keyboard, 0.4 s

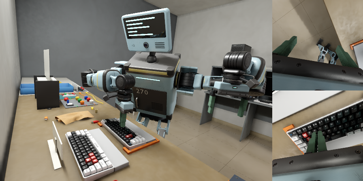R -40 299 631, 1 100 -1, -47 1 88, 4. L 385 166 543, 0 100 -1, -100 0 8, 110. Base. Camera 375, 2 20 98, 100 -9 0

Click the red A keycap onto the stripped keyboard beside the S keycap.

R> a62 r1 w66 e16 z6
